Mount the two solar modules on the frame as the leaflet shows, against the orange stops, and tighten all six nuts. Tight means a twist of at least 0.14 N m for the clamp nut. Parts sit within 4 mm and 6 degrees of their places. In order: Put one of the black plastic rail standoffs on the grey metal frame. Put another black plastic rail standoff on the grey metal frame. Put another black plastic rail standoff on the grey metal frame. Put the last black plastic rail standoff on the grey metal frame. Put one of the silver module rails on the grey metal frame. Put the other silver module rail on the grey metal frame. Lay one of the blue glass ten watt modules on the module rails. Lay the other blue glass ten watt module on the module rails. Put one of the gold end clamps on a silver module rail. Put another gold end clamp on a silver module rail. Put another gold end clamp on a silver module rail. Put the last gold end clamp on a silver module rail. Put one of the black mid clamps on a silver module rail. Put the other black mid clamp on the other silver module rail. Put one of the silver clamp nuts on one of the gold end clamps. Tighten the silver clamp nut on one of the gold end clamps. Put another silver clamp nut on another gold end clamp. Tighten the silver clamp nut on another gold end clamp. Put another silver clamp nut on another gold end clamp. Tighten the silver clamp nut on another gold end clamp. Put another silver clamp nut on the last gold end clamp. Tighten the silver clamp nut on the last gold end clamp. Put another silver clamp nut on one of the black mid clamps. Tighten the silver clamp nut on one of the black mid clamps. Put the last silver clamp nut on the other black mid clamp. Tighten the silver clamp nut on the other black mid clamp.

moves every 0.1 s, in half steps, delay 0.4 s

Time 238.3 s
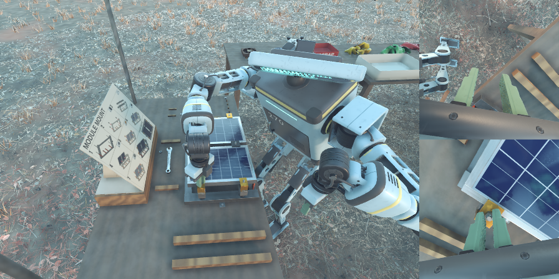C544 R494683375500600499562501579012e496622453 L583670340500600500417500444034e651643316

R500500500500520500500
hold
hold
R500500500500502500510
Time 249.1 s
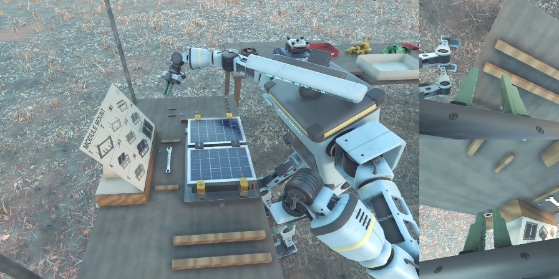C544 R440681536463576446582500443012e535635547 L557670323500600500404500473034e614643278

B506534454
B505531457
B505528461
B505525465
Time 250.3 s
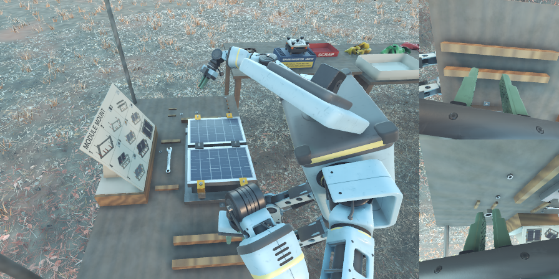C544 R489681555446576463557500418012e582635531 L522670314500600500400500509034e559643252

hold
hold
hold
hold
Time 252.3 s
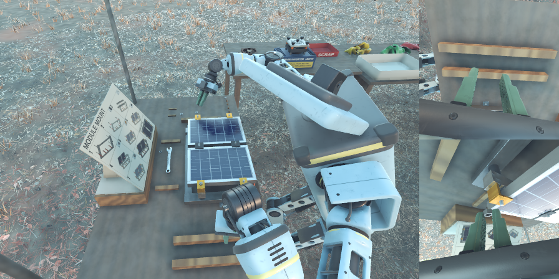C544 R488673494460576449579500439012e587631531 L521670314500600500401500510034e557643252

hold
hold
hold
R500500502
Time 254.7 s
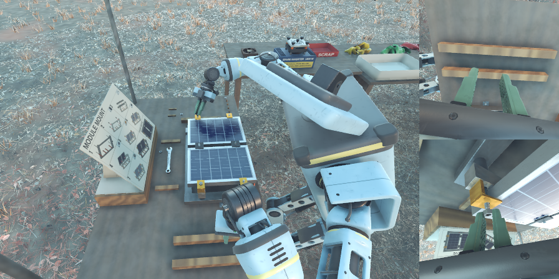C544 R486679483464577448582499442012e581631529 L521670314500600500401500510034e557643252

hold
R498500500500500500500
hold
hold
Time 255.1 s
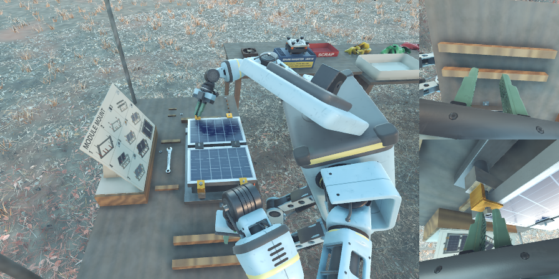C544 R486681483463577448582500442012e581632529 L521670314500600500401500510034e557643252

hold
R500500500
hold
hold
hold
R500500500500500500510
R500500500500500500509
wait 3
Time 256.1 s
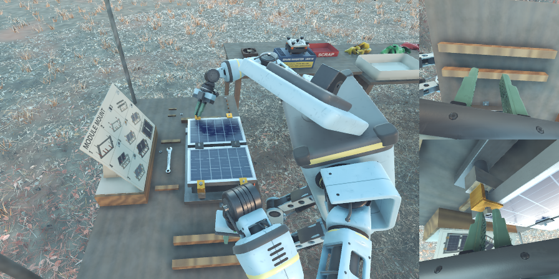C544 R486681483463577448582500442012e581632530 L521670314500600500401500510034e557643252

R500504500508500494500
R500508500521500485500
R500508500529500480500
R500506502531500478500
R502504502533500478500
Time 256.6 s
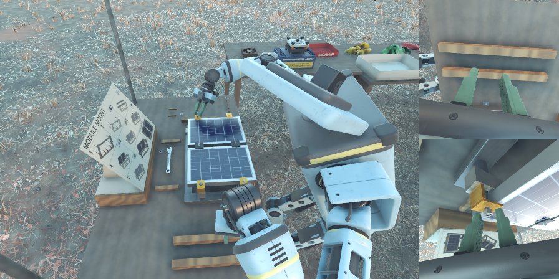C544 R486681483464577448582500442021e581632530 L521670314500600500401500510034e557643252

R502502502533498478500
R502500504531498478500
R502502504531500478500
R500500504531500480500e454468463
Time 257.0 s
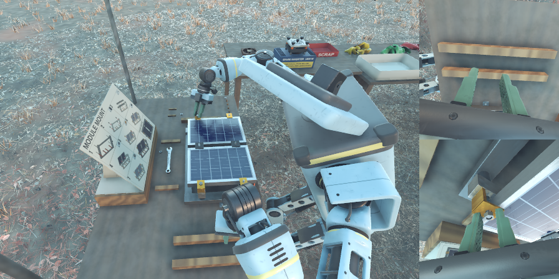C544 R486683484476591465582499442021e574628526 L521670314500600500401500510034e557643252

R500498502529500480500
R500498502521500487500
hold
hold
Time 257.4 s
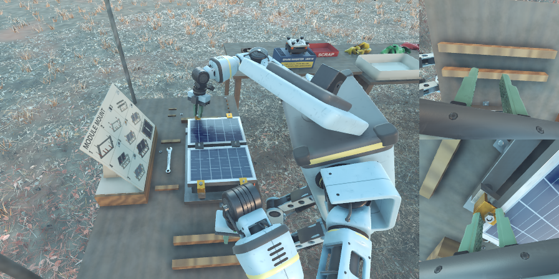C544 R487683484491599487582500442021e564623520 L521670314500600500401500510034e557643252

R502500500
hold
R500500498500488500500
R500500500500448500500
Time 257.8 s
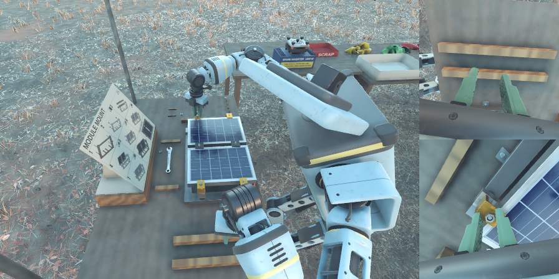C544 R487683485499600500582500442021e557618514 L521670314500600500401500510034e557643252

R500500500500410500500
R500500500500392500500e498506500
R500500500500386500500
R500500498500386500500
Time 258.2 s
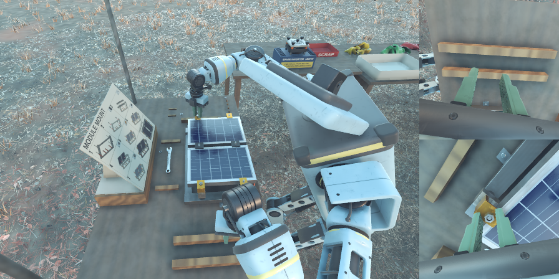C544 R487683484499600500586500449021e557619514 L521670314500600500401500510034e557643252

R500500500500388500500e502504502
R500502500500388500500
R498500500500388500500
R500500500500386500500e498504500
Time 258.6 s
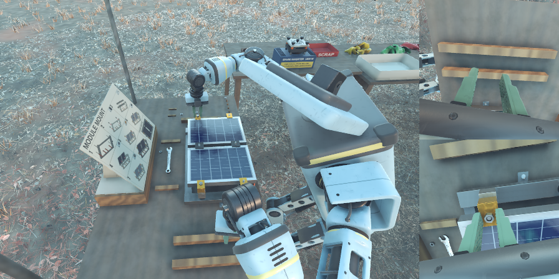C544 R487683484499600500597501526021e557620515 L521670314500600500401500510034e557643252

R500500500500386500500
R500500500498386500500
R502502500500388498500e500504500
R500500500500386500500
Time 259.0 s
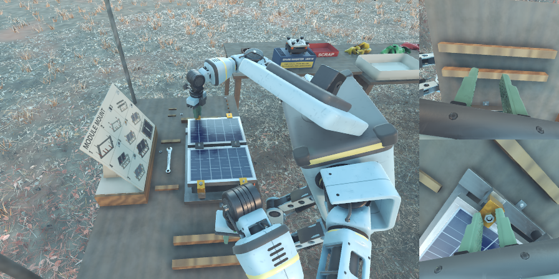C544 R487683484499600500546500589021e557622515 L521670314500600500401500510034e557643252

R500500498500388500500
R500500500500388500500e500502500
R500500502500386500500
R500498500498386500500
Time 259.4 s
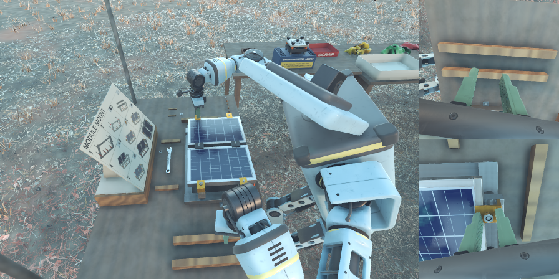C544 R487683484500600500465500594021e557623515 L521670314500600500401500510034e557643252

R500502500498388500500e502506502
R500500500500388502500
R500500498500388502500
R500500500500388500500e498504502
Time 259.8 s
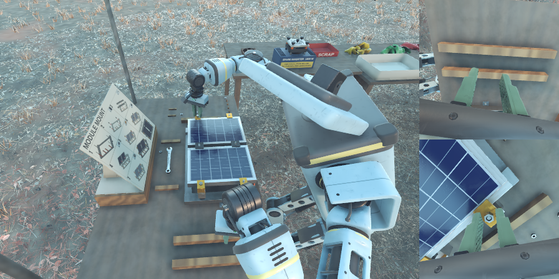C544 R487683484500600500407500536021e557624515 L521670314500600500401500510034e557643252

R498500500500386500500
R500500500500388500500e498500500
R500502500500388500500
R500498498500386500500
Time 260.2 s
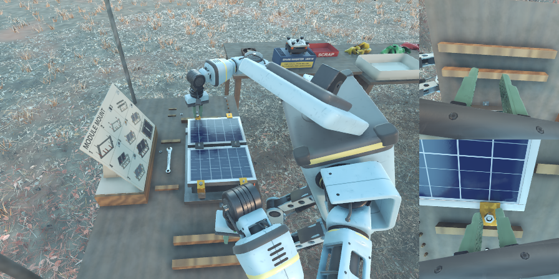C544 R487683484499600499410499456021e557626516 L521670314500600500401500510034e557643252

R500500500500408500486e502500502
R500502500500486500500
R500500500500564500500
R500500498500602500500e500496500
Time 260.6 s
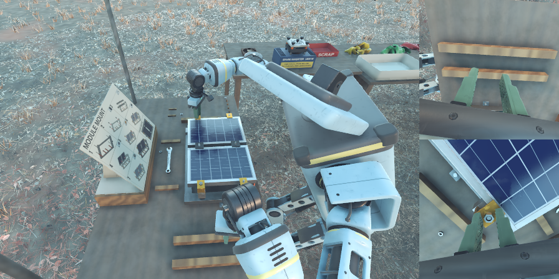C544 R487683484500600500472500404021e557626516 L521670314500600500401500510034e557643252

R500500498500610500500
R500500498500608500500
R500500498500608500500e500494500
R500500498500608500500
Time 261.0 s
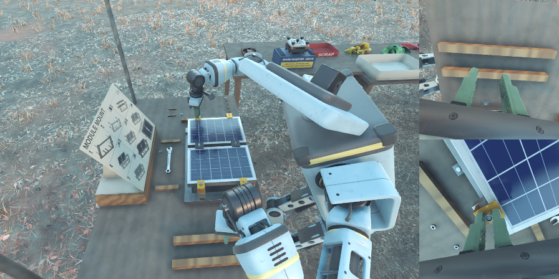C544 R487683484500600500468500405012e557627516 L521670314500600500401500510034e557643252

R500500498500608500500
R500500498500608500500e500494498 Le500498500
R500500498500608500500
R500500498500608500500
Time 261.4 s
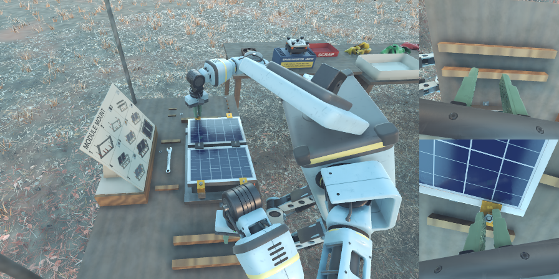C544 R487683484499600500409499458012e557626516 L521670314500600500401500510034e557643252

R500500498500608500500e498494496
R500500498500608500500
R500500498500610500500e500492498
R500500500500608500500
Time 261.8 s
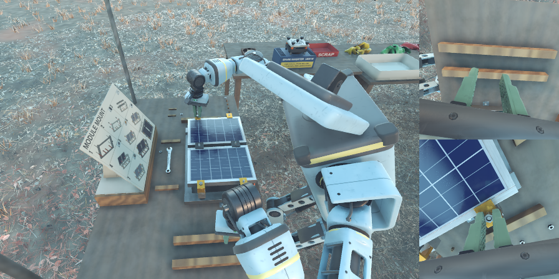C544 R487683484499600500406499535012e557625516 L521670314500600500401500510034e558643252

R500500500500608498500
R500500500500608500500e496492496
R500500500500610500500
R500500500500608500500
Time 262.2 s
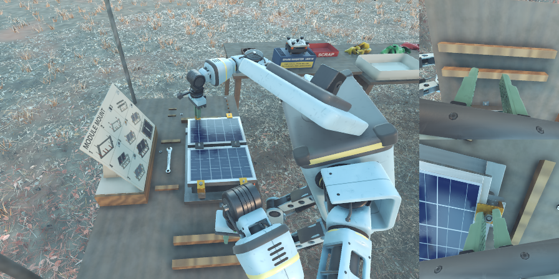C544 R487683484499600500461500592012e557624516 L521670314500600500401500510034e557643252

R500500500500608500500e500492498
R500500500500608500500
R500500500500610500500
R500500500500608498500e498492496
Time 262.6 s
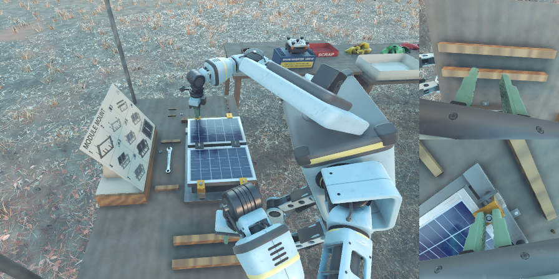C544 R487683484499600500538501592012e557622515 L521670314500600500401500510034e557643252

R500500500500608500500
R500500500500608500500
R500500500500608500500e498490496
R500500500500608498500
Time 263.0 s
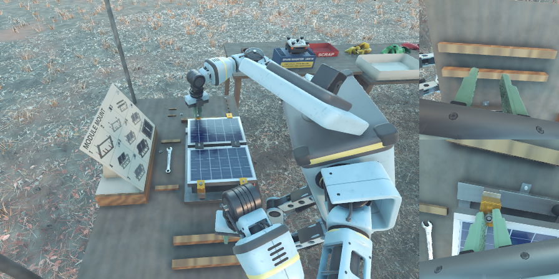C544 R487683484499600500593501537012e557621515 L521670314500600500401500510034e557643252

R500500500500600500500
R500500500500560500500
R500500500500520500500
hold
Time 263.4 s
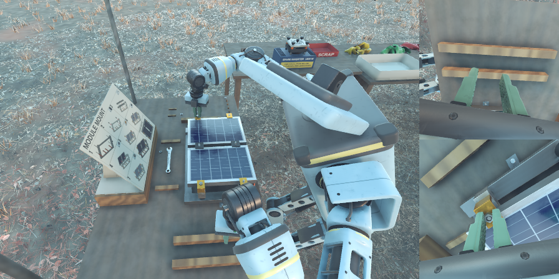C544 R487683484499600500592500460012e557620515 L521670314500600500401500510034e557643252

hold
R500500500500454500510e498498498
R500500500500408500509
R500498500500388500500
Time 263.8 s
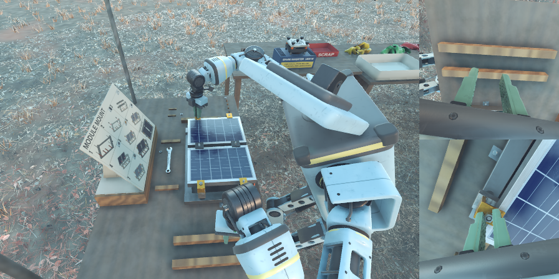C544 R487683484499600500571500429012e557619514 L521670314500600500401500510034e557643252

R500500500500388500500e500508502
R500500500500388500500
R500500500500388500500e498504500
R500500500500386500500
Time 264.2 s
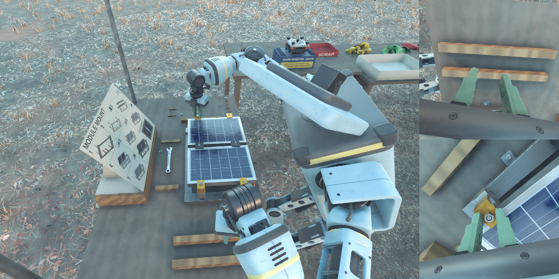C544 R487683484499600500594501466021e557619514 L521670314500600500401500510034e557643252

R500500500500386500500
R500500500500388498500e500504500
R500500500500388498500
R500500500498388500500
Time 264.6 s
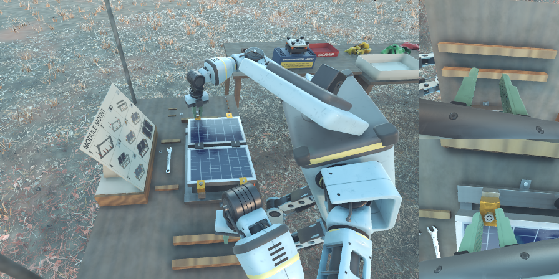C544 R487683484499600500589501546021e557621515 L521670314500600500401500510034e557643252

R502500500498388500500e504506504
R500500500500388500500
R500498500500386500500e500502500
R500500500500386500500
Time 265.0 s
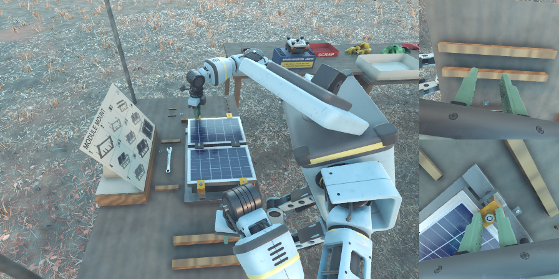C544 R487683484500600500525500597021e557622515 L521670314500600500401500510034e557643252

R500500500500386502500
R500502500500388500500e500504500
R500498500500388500500
R500498500500386500500e500500500
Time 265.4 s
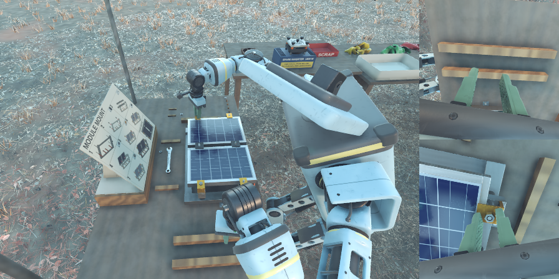C544 R487683484500600500445500584021e557624515 L521670314500600500401500510034e557643252

R500500500500386500500
R500502500498388500500
R500502500498388500500e500506502
R498500500500386500500
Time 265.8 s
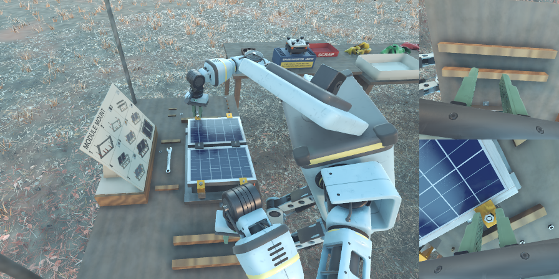C544 R487683484499600500401499515021e557625516 L521670314500600500401500510034e557643252

R498498500500386502500e498500500
R500500500500388500500
R502498500500402500486
R500500500500480500500e498496500
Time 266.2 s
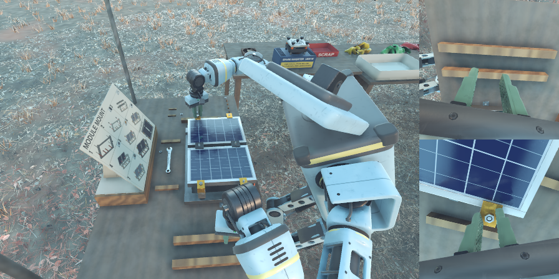C544 R487683484500600499422499437021e557626516 L521670314500600500401500510034e557643252

R500502500500562500500
R500502498500604500500
R500502500500612500500e500498502
R500502500500614500500
